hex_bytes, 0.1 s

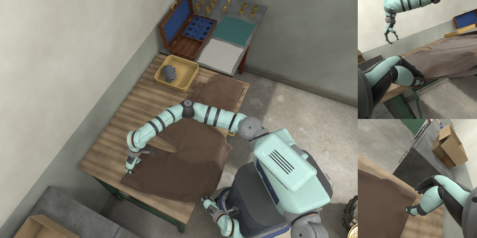R -268 1186 424, 10 99 14, -63 17 -76, 46, tips 13 10 104, 18 69 105, 3 69 105. L 76 1328 305, -7 80 59, 83 37 -41, 0, tips 11 -34 105, 18 -41 105, 3 -43 106. Base. Camera 2148, -4 86 50, 100 5 0

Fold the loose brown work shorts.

7CD83A84A7D27D27CB670800800800800800800800800800800800800800800800FFF800800800800800800800800800800800800
